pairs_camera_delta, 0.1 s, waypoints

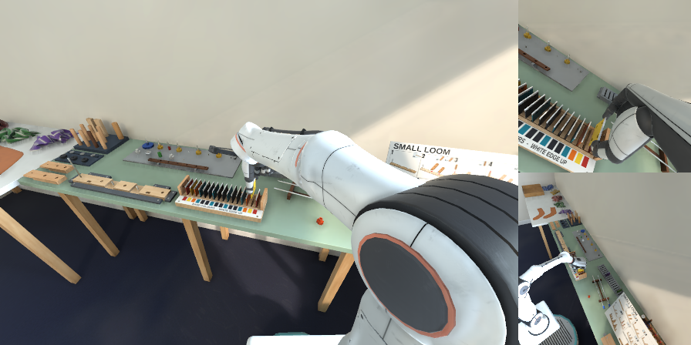R -21 35 779, -6 76 65, 25 -62 74, 36, tips 21 26 177, 21 103 178, 9 62 95, -14 59 84, -31 58 76. Camera 643, 0 -78 -62

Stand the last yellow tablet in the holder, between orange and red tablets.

position x=+0 y=+25 z=+20 rotation rx=-0.2 ry=-0.3 rz=+0.2 grip=-16 thumb thumb_x=+1 thumb_y=+7 thumb_z=-1 index index_x=+1 index_y=-6 index_z=-1 middle middle_x=+0 middle_y=-1 middle_z=+1 ring ring_x=+0 ring_y=+0 ring_z=+0 little little_x=+1 little_y=+0 little_z=+0
